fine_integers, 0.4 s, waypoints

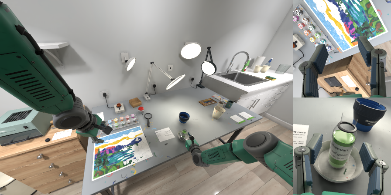R 638 -310 54, 98 11 -17, 11 -99 0, 61. L 421 204 350, 35 -8 -93, -93 7 -35, 50. Base. Head 0 33. Camera 134 -1 741, 84 0 -55, 0 -100 0
63750,-31017,5418,-23519,-1340,-19727,6147,42107,20367,35024,-19653,21323,-4379,5046,0,0,0,14,5765

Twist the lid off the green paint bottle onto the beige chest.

56589,-31805,9296,-23494,-1367,-19755,6145,42058,20355,35044,-19650,21321,-4380,5044,-2,-10,1,8,5759
